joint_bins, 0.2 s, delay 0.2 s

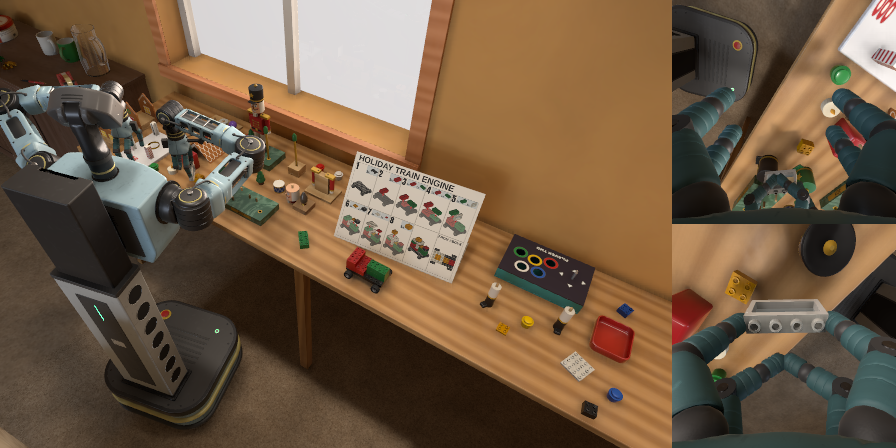R joints 88 13 -80 99 -91 99 61, 395 29 116, 0 0 -100, -90 -43 0, 56, tips 18 -34 130, 19 38 131, -19 5 124, -19 -5 124. L joints 125 62 -106 130 -69 92 81, 353 201 171, 0 1 -100, 96 27 0, 78, tips 18 47 131, 19 -48 131, -19 -47 131, -19 47 131. Torso joints 565. Base. Camera -642 -851 1163, 66 20 -73, 31 -95 3

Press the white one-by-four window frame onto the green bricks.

129 131 130 128 129 130 146 94 128 128 128 128 128 128 128 128 128 128 128 128 128 128 128 128 127 127 128 178 128 128 128 128 128 128 128 128 128 128 128 128 129 128 128 128
